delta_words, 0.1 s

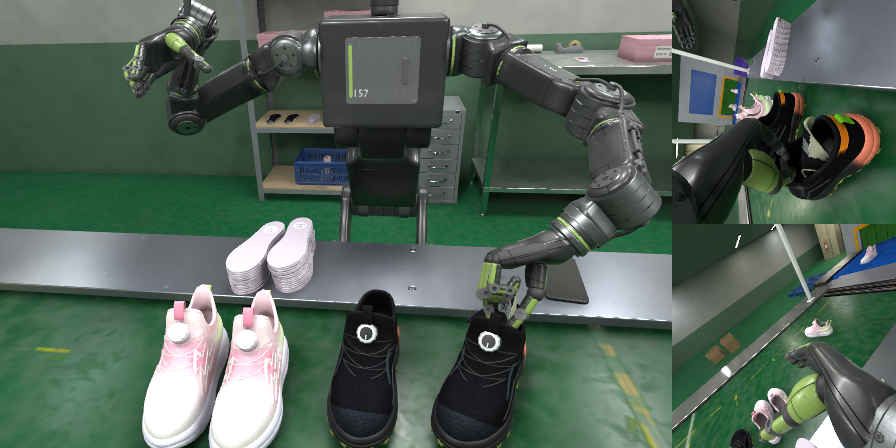R -284 118 796, 46 41 -79, -87 5 -49, 96, tips 15 -12 123, 21 106 124, 4 106 125, -13 107 122, -28 104 102. L 220 419 498, -27 85 -45, 86 1 -50, 3, tips 15 -33 124, 16 -58 125, 6 -43 74, -10 -40 66, -21 -39 59. Camera 513, -1 46 89, 100 3 0

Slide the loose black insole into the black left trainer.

R tipaway 0 L down 1 close 1t500500499i500502500m500500498r500500497l500499498
